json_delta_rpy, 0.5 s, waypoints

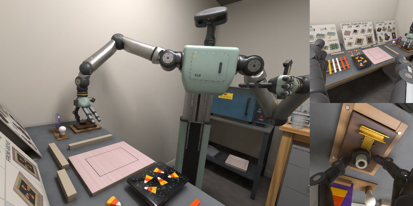R 239 -710 55, 1 1 -100, 14 99 1, 44, tips 0 -32 145, 23 102 129, 0 30 146, -23 100 131. L 425 137 346, 47 -88 -7, -88 -47 -5, 126, tips 0 76 145, 23 -74 147, 0 -74 147, -23 -74 147. Base. Camera 1000 -162 338, -98 -14 -17, -16 98 8

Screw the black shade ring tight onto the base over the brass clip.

{"right": {"position": {"x": 0.0, "y": 0.0, "z": -4.0}, "rotation": {"roll": -0.6, "pitch": 0.0, "yaw": 40.6}, "grip": 0.26, "thumb": {"thumb_x": 0.0, "thumb_y": 7.1, "thumb_z": 0.0}, "index": {"index_x": 0.0, "index_y": -0.8, "index_z": 0.9}, "middle": {"middle_x": 0.0, "middle_y": -6.5, "middle_z": 0.0}, "ring": {"ring_x": 0.0, "ring_y": 2.8, "ring_z": -2.8}}, "left": {"position": {"x": -0.1, "y": 0.6, "z": 0.0}}, "base": {"forward": 0.4, "left": 0.3, "turn_left": 0.0}}
